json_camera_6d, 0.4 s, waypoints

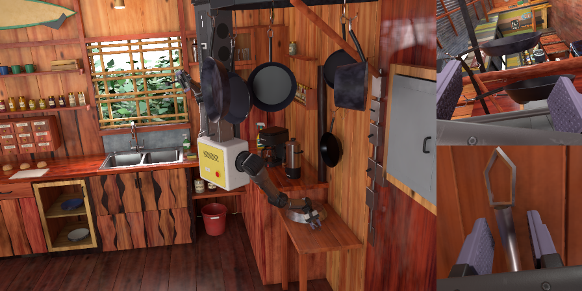R 680 558 2514, 43 89 -16, -90 43 -5, 39. L -202 -366 2091, 6 32 -95, 43 85 31, 94. Base. Camera 1352, -7 -95 -30
{"right": {"position": [0.680, 0.558, 2.514], "rotation": [-0.028, -0.164, -0.986, -0.903, 0.426, -0.045], "gripper": 0.039}, "left": {"position": [-0.202, -0.366, 2.091], "rotation": [-0.900, 0.427, 0.083, 0.431, 0.847, 0.312], "gripper": 0.094}, "base": [0.000, 0.000, 0.000]}

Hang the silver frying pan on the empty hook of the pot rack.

{"right": {"position": [0.680, 0.558, 2.514], "rotation": [-0.028, -0.163, -0.986, -0.903, 0.426, -0.045], "gripper": 0.000}, "left": {"position": [-0.202, -0.366, 2.091], "rotation": [-0.900, 0.427, 0.083, 0.431, 0.847, 0.312], "gripper": 0.094}, "base": [0.000, 0.000, 0.000]}
